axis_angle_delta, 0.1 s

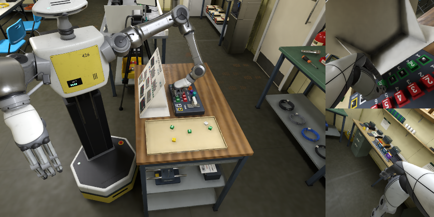R 606 -222 423, 0 0 -100, 100 0 0, 104, tips 9 -10 133, 25 112 135, 7 113 135, -11 113 131. L 266 524 58, -2 -3 -100, 43 90 -4, 5, tips 16 -35 134, 17 -64 135, 7 -48 68, -11 -47 60. Base. Camera 1033 -152 899, -59 43 -69, 57 82 3

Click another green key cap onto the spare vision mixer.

right position: 0.0 0.0 0.0
left position: 0.0 0.0 0.0; gripper: 0.0; thumb: 0.1 -0.9 -0.3; index: 0.1 1.0 -0.4; middle: 0.0 0.0 0.0; ring: 0.0 0.0 0.0
base: 0.0 0.0 0.0
